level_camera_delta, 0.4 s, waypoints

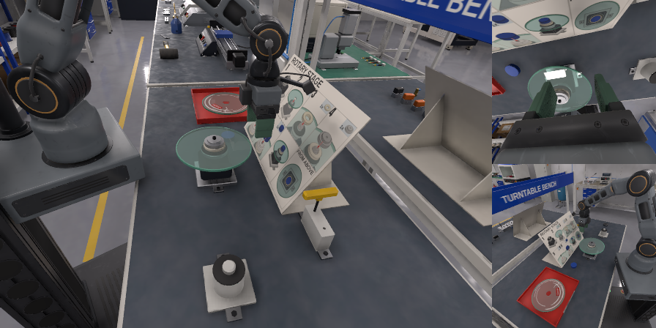R 50 315 545, 1 100 -1, 23 -1 -97, 64. Base. Camera 511, 4 63 78, 100 -6 0

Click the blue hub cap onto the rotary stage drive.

R435512638500500501500
